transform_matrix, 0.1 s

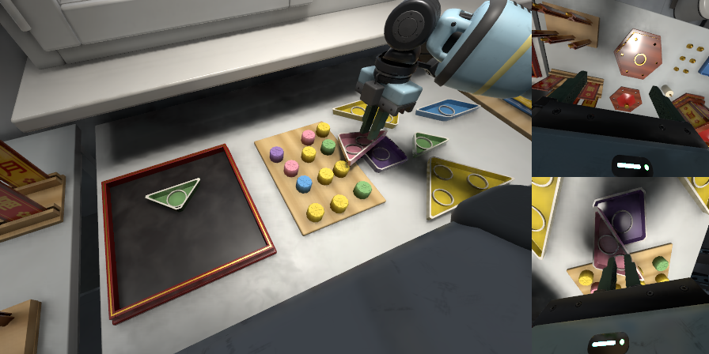R 480 -391 79, -13 7 -99, -99 -2 13, 15. L 405 561 308, 0 0 -100, 0 100 0, 110. Base. Head -23 55. Camera 211 -28 455, 53 -22 -82, -39 -92 0
right matrix: 0.012 -0.991 -0.132 0.480 -0.997 -0.021 0.070 -0.391 -0.073 0.131 -0.989 0.079; gripper: 0.015
left matrix: -1.000 0.000 0.001 0.405 0.000 1.000 0.000 0.561 -0.001 0.000 -1.000 0.308; gripper: 0.110
base: 0.000 0.000 0.000
head: -0.401 0.958

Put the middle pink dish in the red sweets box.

right matrix: 0.269 -0.951 -0.151 0.479 -0.956 -0.283 0.080 -0.404 -0.119 0.123 -0.985 0.079
left matrix: -1.000 0.000 0.000 0.405 0.000 1.000 0.000 0.561 0.000 0.000 -1.000 0.308
head: -0.399 0.958
